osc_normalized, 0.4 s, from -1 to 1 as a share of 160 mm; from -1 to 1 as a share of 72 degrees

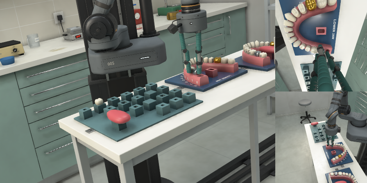R 282 263 31, 0 -1 -100, 32 95 -1, 32. Base. Camera 1458 -62 390, -94 9 -32, 14 98 -14

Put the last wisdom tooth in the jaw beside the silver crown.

[0.036, -0.121, 0.184, 0.002, 0.000, -0.077, 0.50, 0.000, 0.000, 0.000]
